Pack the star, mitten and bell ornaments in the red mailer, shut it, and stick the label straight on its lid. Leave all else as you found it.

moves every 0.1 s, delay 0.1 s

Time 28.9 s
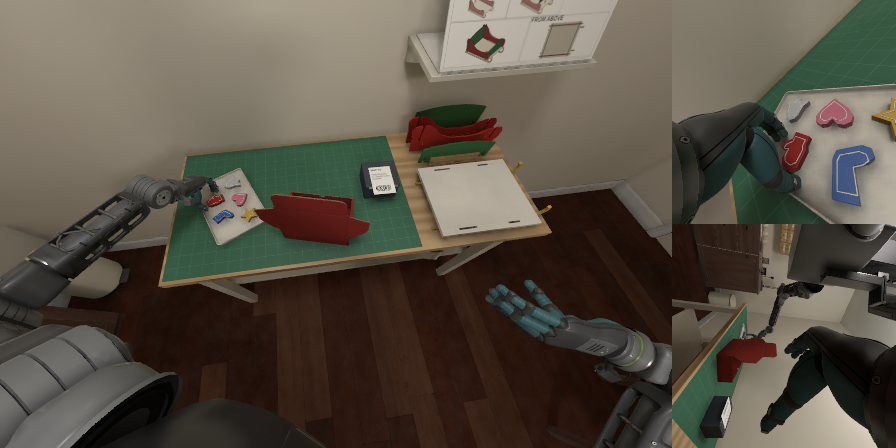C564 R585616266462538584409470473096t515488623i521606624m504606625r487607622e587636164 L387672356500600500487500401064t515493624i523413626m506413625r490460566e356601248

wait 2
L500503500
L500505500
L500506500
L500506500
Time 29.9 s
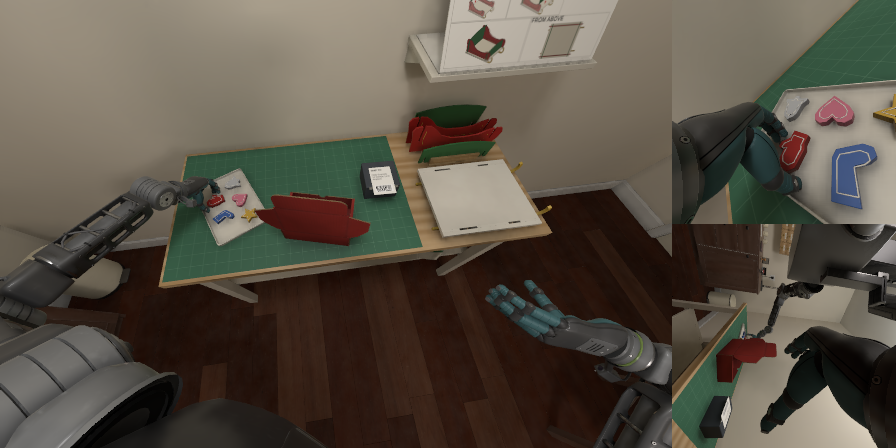C564 R585616267462538584409470473096t515488623i521606624m504606625r487607622e587636164 L387674356500600500487500401065t515494624i523413626m506415625r490460566e357602248

Lm500499500
hold
hold
R500500499
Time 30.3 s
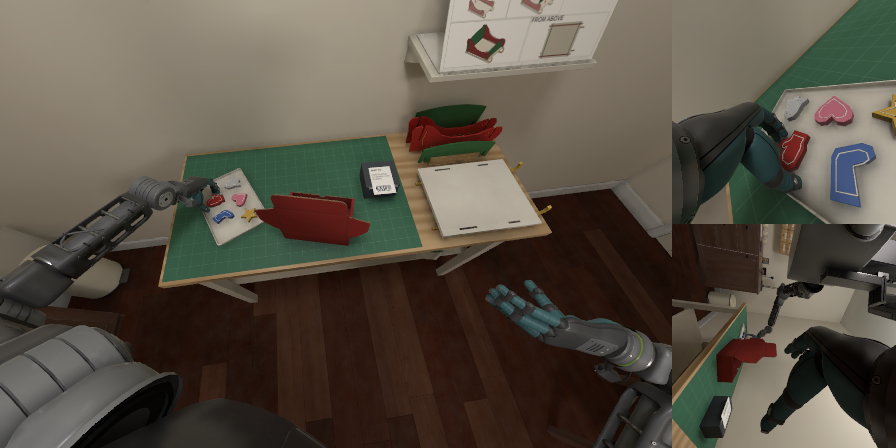C564 R585616266462538584409470473096t515488623i521606624m504606625r487607622e587636164 L387674356500600500487500401065t515493625i523413626m506413625r490460566e357602248

Lt500496500i500504500m500505500
hold
Li500504500m500505500
Lt500496500i500505500m500505500
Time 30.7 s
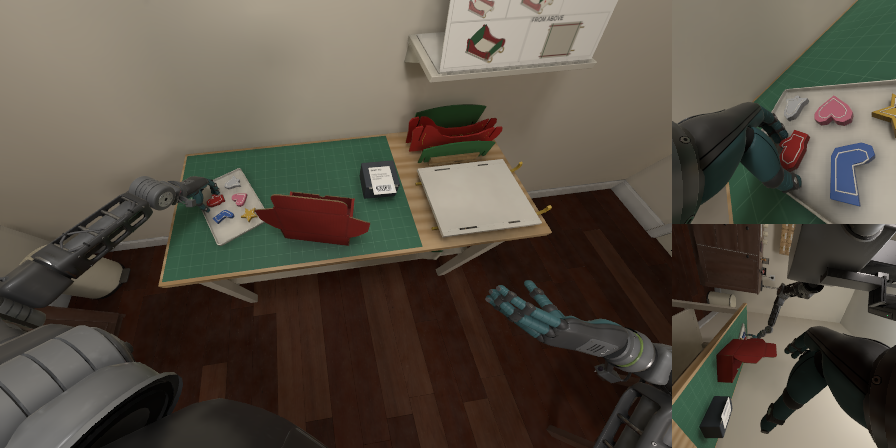C564 R585616266462538584409470473096t515488623i521606624m504606625r487607622e587636164 L387674356500600500487500401059t515492625i523417626m506418625r490460566e357602248

Lt500496500i500505500m500505500
Lt500496500i500505500m500505500
Lt500496500i500505500m500505500
Lt500495500i500505500m500505500
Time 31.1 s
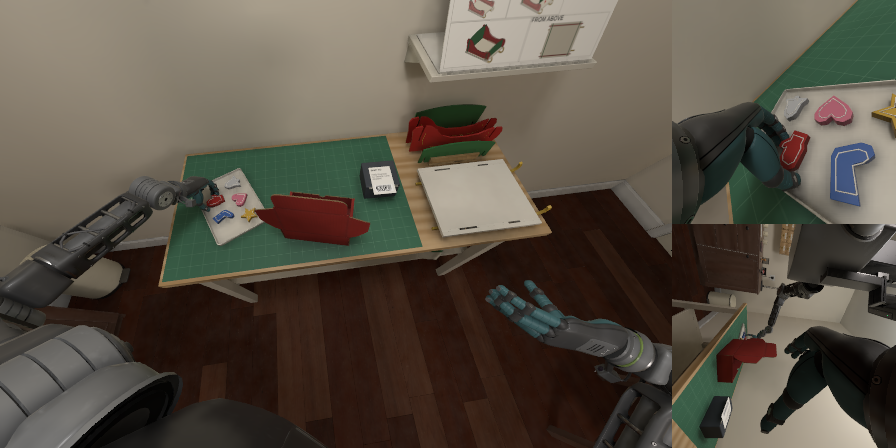C564 R585616266462538584409470473096t515488623i521606624m504606625r487607622e587636164 L387674356500600500487500401051t515489625i523422626m506423625r490460566e357602248

Li500505500m500505500
Lt500495500i500505500m500505500
Lt500499500i500501500m500505500
Lm500505500
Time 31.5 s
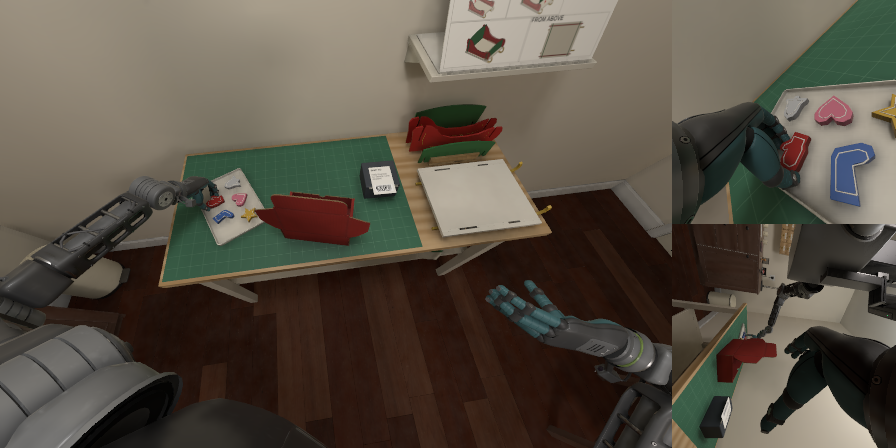C564 R585616266462538584409470473096t515488623i521606624m504606625r487607622e587636164 L387674356500600500487500401044t515488625i524427626m506430626r490460566e357602248

Lt500497500i500503500m500501500
Lt500491499i500505499m500502499r500500498
Lt500489499i500506499m500503499r500500497
hold
Lt501489499i499506499m500504499r500500497
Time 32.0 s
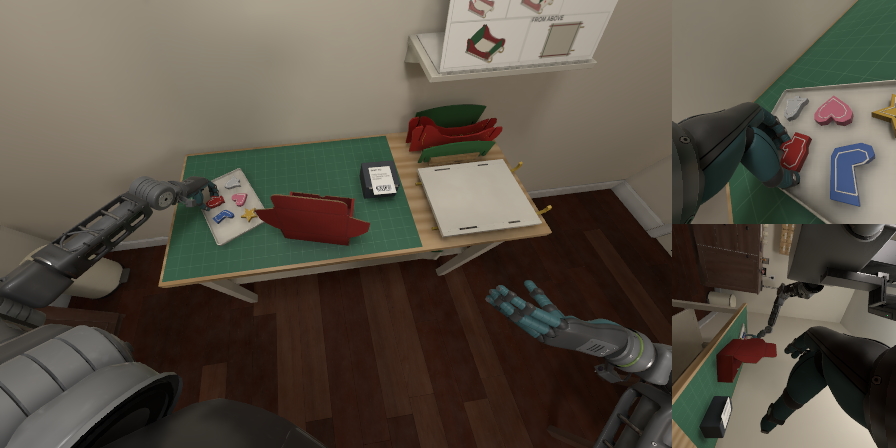C564 R585616266462538584409470473096t515488623i521606624m504606625r487607622e587636164 L387674356500600500487500401043t515487624i524428626m506431625r490460564e357602248

Lr500500497
hold
Lr500500497
hold
L500493500r500499497
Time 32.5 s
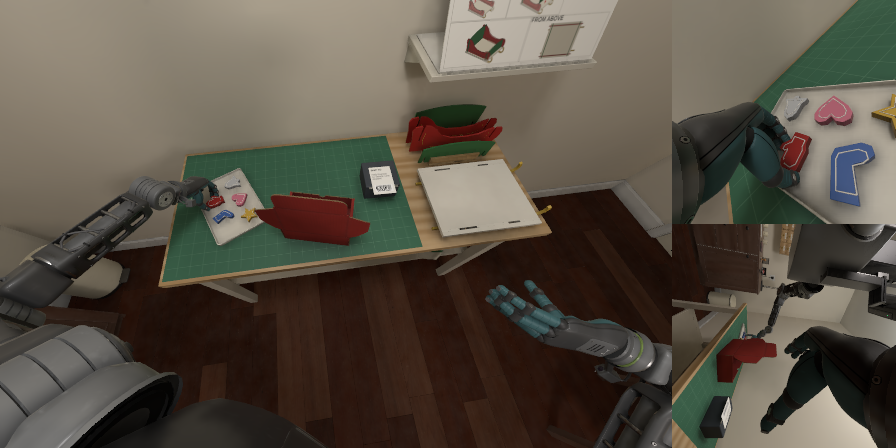C564 R585616266462538584409470473096t515488623i521606624m504606625r487607622e587636164 L387674356500600500487500401042t515487624i524428626m506431625r490460560e357602248

L500480500
L502465500500501500500
L505453500500502500500r499499498
L516454498500509500500
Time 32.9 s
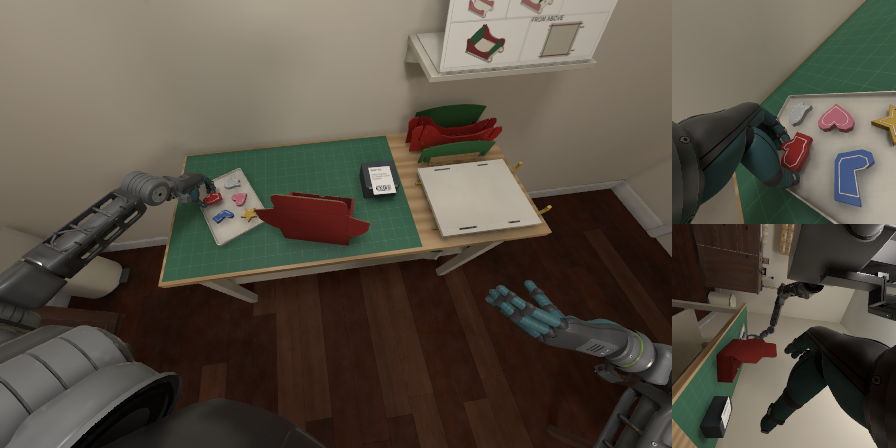C564 R585616266462538584409470473096t515488623i521606624m504606625r487607622e587636164 L387666356500600500486500401042t515487624i524428626m506432625r490459557e356601247

L533465494500519500500
L548479492500526500500i499509498r500499500
L555491491500530500500e499486519
L557498491500531500500e500483524
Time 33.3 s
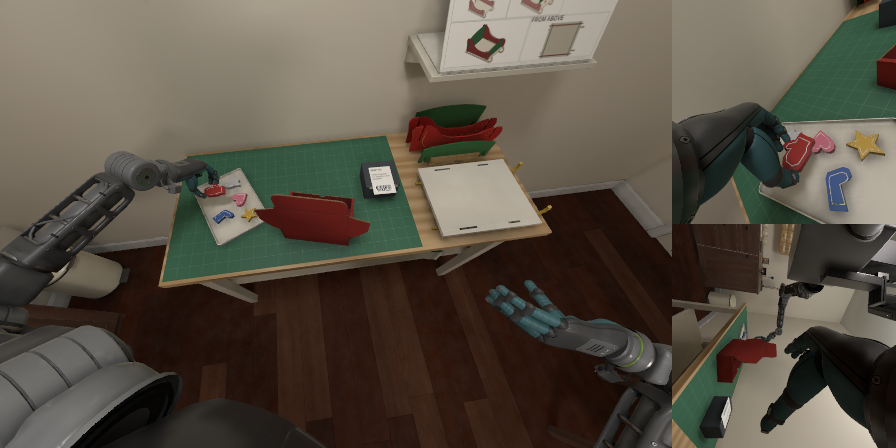C564 R585616266462538584409470473096t515488623i521606624m504606625r487607622e587636164 L400651353500600500462500407040t515486624i524427626m506434625r489458556e355597248

L557500490500532500500i499507499m500499500e503482530
L558500490500532500500e505477535
L558500491500532500500e509468543
L556499491500531500500i499509498e514456548
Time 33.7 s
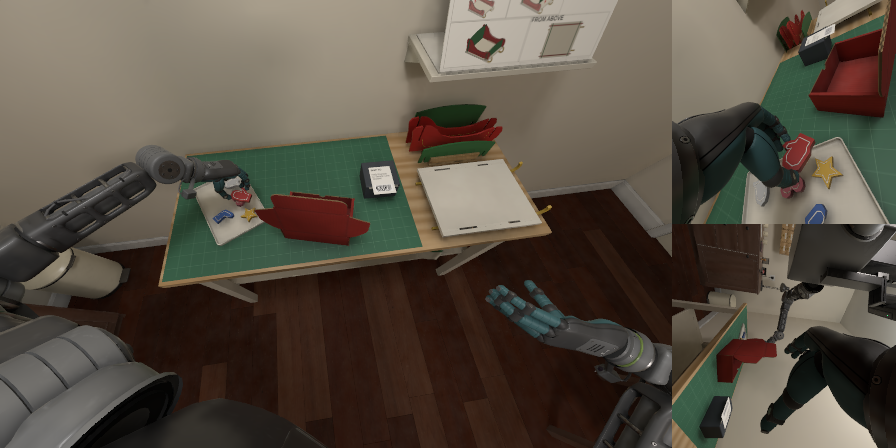C564 R585616266462538584409470473096t515488623i521606624m504606625r487607622e587636164 L424650349500600500424500435040t515486624i524426626m506434624r490457556e356589260

L551499492500529500500e523441553
L549499493500528500500e533438554
L551500493500529500500t502491499m500502499e543452552
L557501491500531500500e549469548
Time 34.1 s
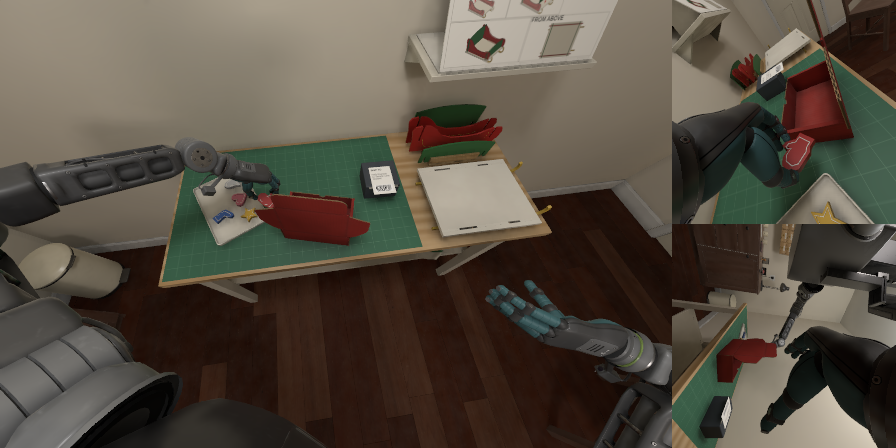C564 R585616266462538584409470473096t515488623i521606624m504606625r487607622e587636164 L446650345499600500404499473040t515485624i524427626m506434625r490457556e365566282

L557501490500531500500e550483542
L552500490500529500500e546494534
L542500492499523499500e539497525
L529500495500516499500e531495517
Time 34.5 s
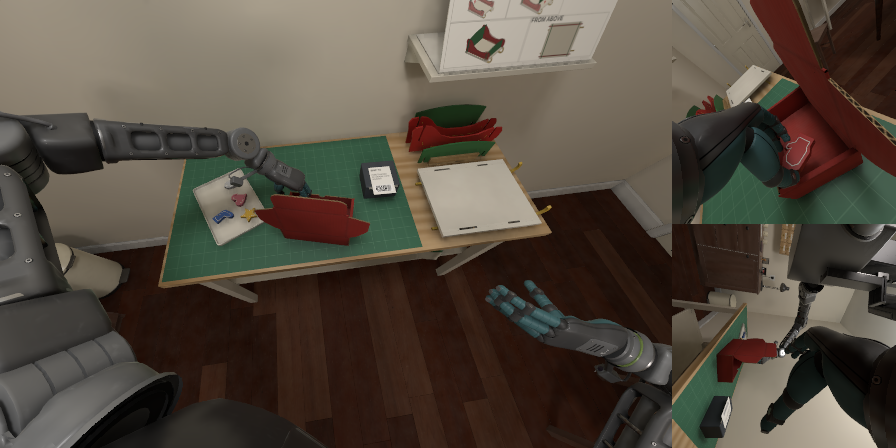C564 R585616266462538584409470473096t515488623i521606624m504606625r487607622e587636164 L470650341499600500402499518039t515486624i524427626m506435624r490457556e386557300

L514499498500508500500
L503499499500502500500
hold
hold
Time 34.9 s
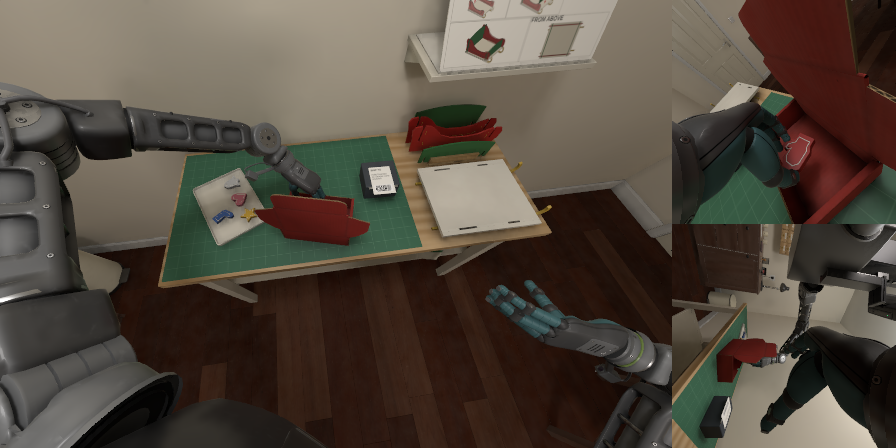C564 R585616266462538584409470473096t515488623i521606624m504606625r487607622e587636164 L478650339500600500405500533039t515486624i524427626m506435624r490457556e394556305

hold
hold
L499500501
hold
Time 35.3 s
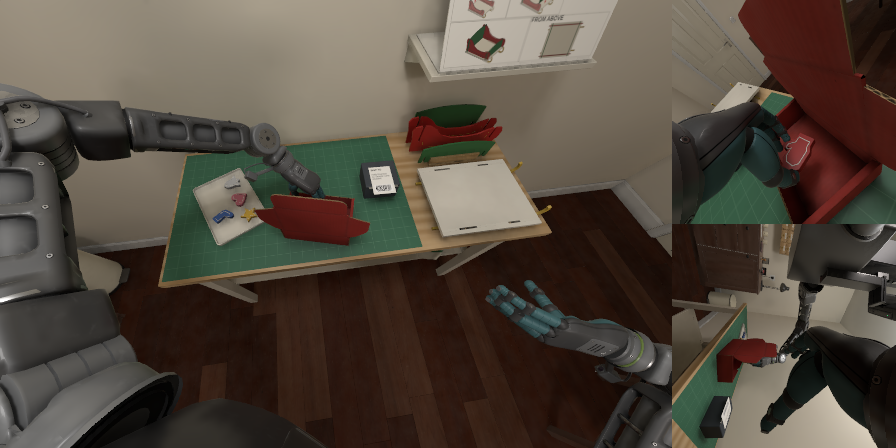C564 R585616266462538584409470473096t515488623i521606624m504606625r487607622e587636164 L478650339500600500405500532039t515486624i524427626m506435624r490457556e394556305

hold
hold
R500501500 L500501500
R500505500e500505500 L500506500e501505500
R500513500e500513500 L500513500e501513500
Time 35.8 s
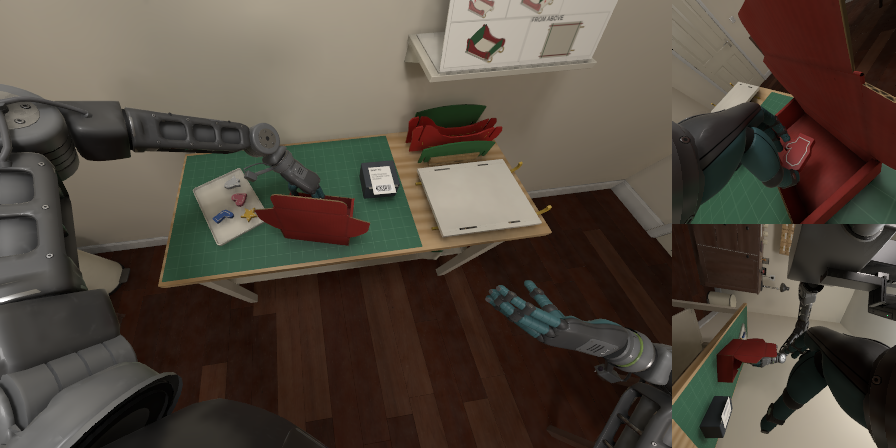C564 R585616266462538584409470473096t515488623i521606624m504606625r487607622e587636164 L477650339500600500405500532039t515486624i524427626m506435624r490457556e394556305

R500521500e500520500 L500521499e500520500
R500526500e499523500 L500526499t503491499e501524501
R500526500e498523500 L500526500e501524501
R500523500e499522500 L500523501e501522501
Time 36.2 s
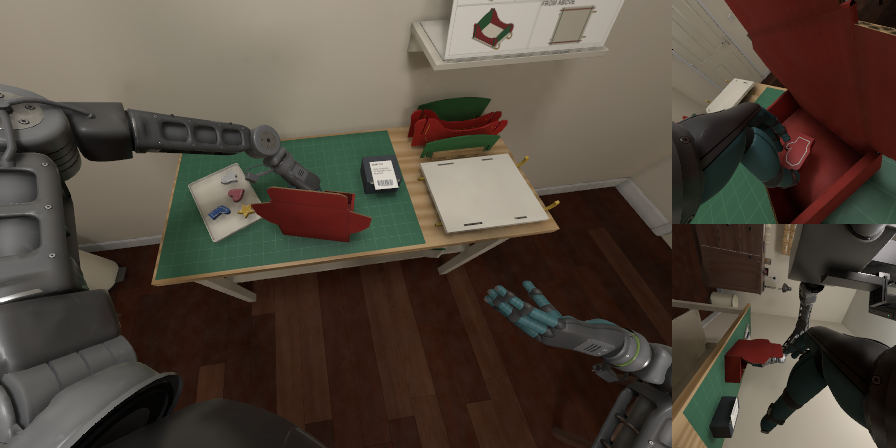C564 R585617266462538584409470473096t515488623i521606624m504606625r487607622e587635164 L477652339500600500405500532040t516486624i524427626m506435624r490457556e394555305

R500521500e500521500 L500521501e500521500
R500520500e501521500 L500520500e499521500
R500520500e501521500 L500520500e499521500
R500518500e501521500 L500518500e499520499
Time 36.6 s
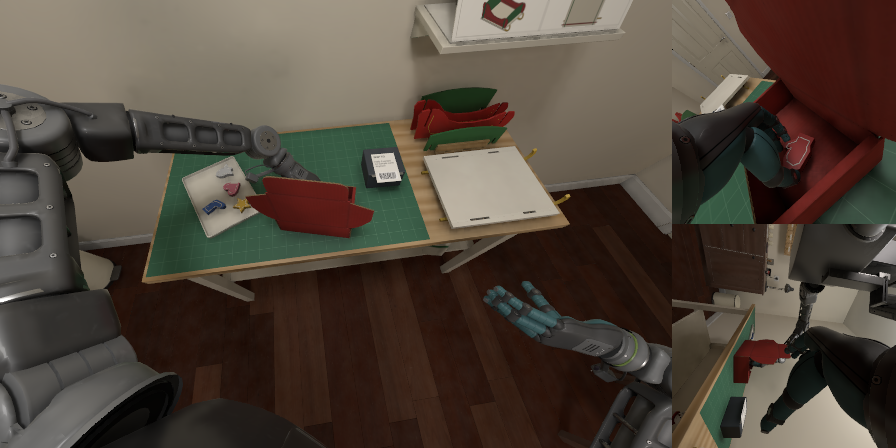C564 R585617266462538584409470473096t515488623i521606624m504606625r487607622e587635164 L477652339500600500405500532040t517486624i524427626m506436624r490457556e394555305

R500513500e502518501 L500512500e498516499
L500505500
L500501500
hold
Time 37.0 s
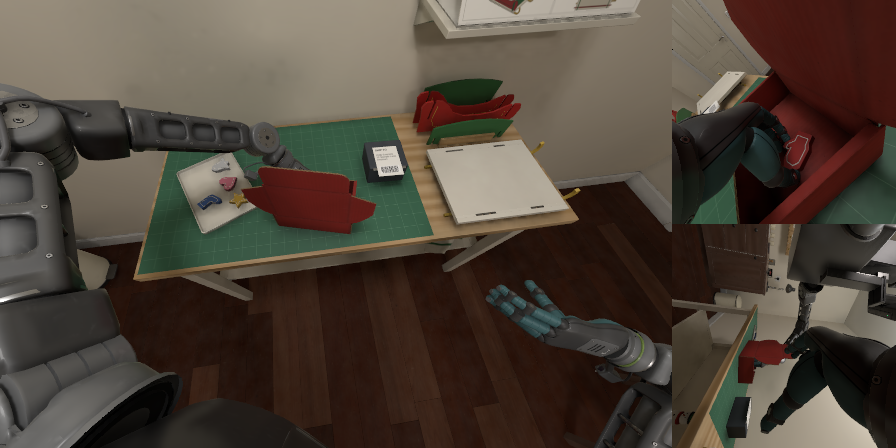C564 R585615266462538584409470472096t515488623i521606624m504606625r487607622e587636164 L477650339500600500405500532040t517486624i524427626m506436624r490457556e394556305

Lt500490499
hold
Lt500494499i499505499
Lt501499500i500501500
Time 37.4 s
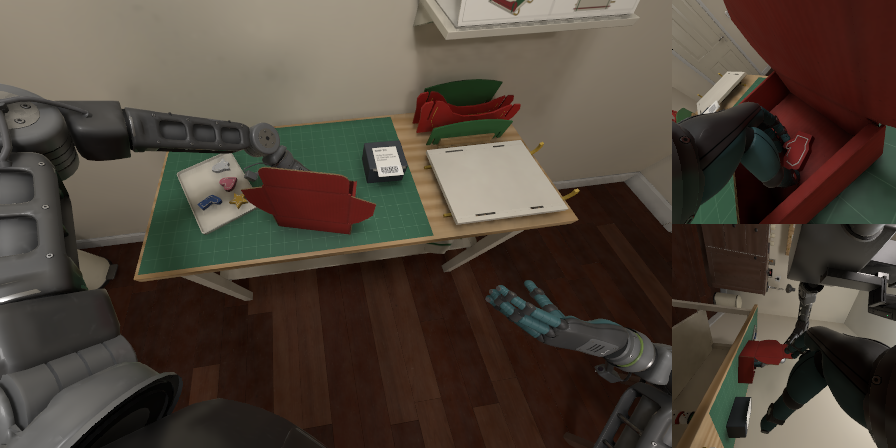C564 R585616266462538584409470473096t515488623i521606624m504606625r487607622e587636164 L477650339500600500405500532040t516486624i524427626m506436624r490457556e394556305

Lt501502500i500499500m500498500
Lt501504500i500497500m500496500
Lt500505500i500493500m500491501r500500501
Lt499504500m500488501r500502505
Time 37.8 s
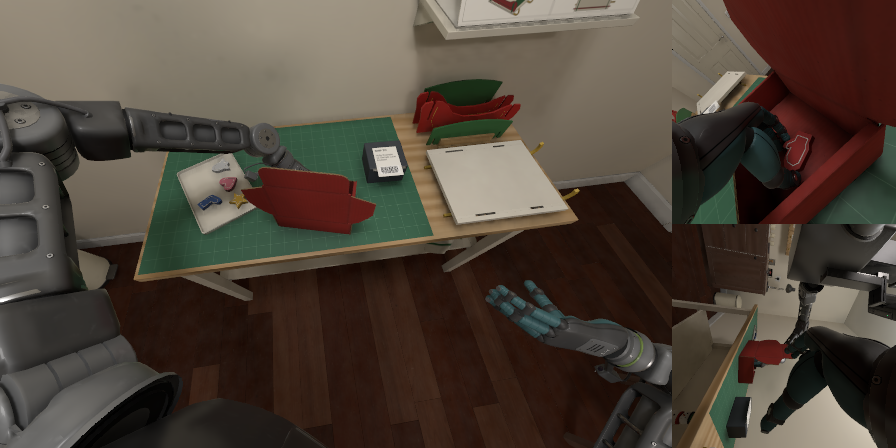C564 R585616266462538584409470473096t515488623i521606624m504606625r487607622e587636164 L477650339500600500405500532045t517489624i524424626m506433624r490457556e394556305

Lt499498500i500497500m500490501r500503506
Lt499496500m500493501r500502507
L500496500t499496500r500501505
L500484500
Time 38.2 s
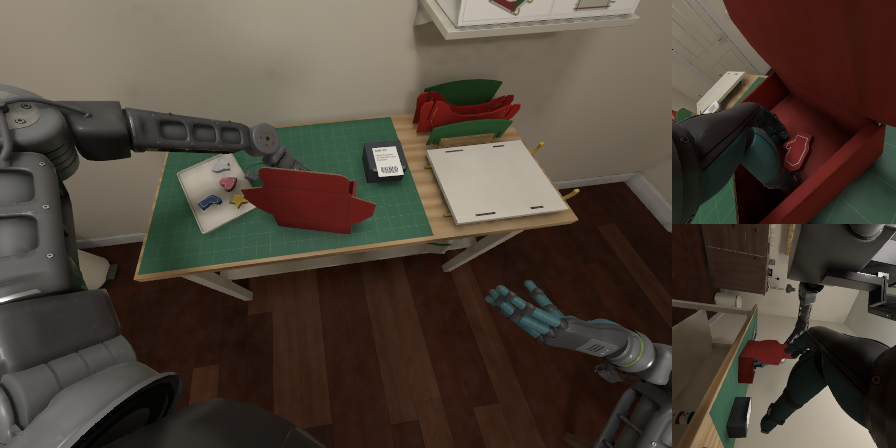C564 R585616266462538584409470473096t515488623i521606624m504606625r487607622e587636164 L477650339500600500405500532053t516488624i524420626m506421625r490460563e394556305

L500469500t499499500r500500502
L498456500
L490453501500497500500
L471463503500492500500
